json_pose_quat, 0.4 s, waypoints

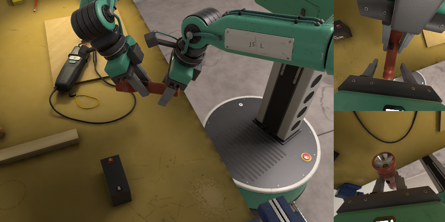R 637 -12 107, -34 37 -86, -72 -69 -1, 28. L 602 26 101, 26 -27 -93, -72 -70 0, 66. Camera 971 497 713, -41 -51 -76, -79 62 0
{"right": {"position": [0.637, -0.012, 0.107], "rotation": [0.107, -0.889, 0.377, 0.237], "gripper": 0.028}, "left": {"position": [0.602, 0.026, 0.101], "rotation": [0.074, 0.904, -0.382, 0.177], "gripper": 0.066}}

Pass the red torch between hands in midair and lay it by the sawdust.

{"right": {"position": [0.637, -0.012, 0.108], "gripper": 0.014}, "left": {"rotation": [0.075, 0.904, -0.382, 0.176], "gripper": 0.013}}
